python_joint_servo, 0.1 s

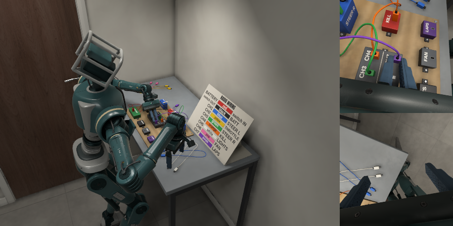R joints 113 102 -90 129 -78 111 -97, 259 -417 205, 0 1 -100, -81 -58 0, 110. L joints 41 54 -55 121 -91 61 -39, 366 85 56, 0 -69 -72, -100 0 0, 13. Torso joints 394. Base. Camera -169 -1259 1109, 35 74 -57, 90 -43 -1
right.servo_j([1.979, 1.784, -1.563, 2.253, -1.363, 1.941, -1.685])
right.gripper.move(0.110)
left.servo_j([0.714, 0.934, -0.959, 2.103, -1.585, 1.067, -0.681])
left.gripper.move(0.013)
torso.move(0.394)
base.move(0.000, 0.000, 0.000)

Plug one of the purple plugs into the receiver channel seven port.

right.servo_j([1.979, 1.780, -1.563, 2.250, -1.363, 1.942, -1.684])
left.servo_j([0.710, 0.925, -0.971, 2.091, -1.601, 1.071, -0.679])
left.gripper.move(0.000)
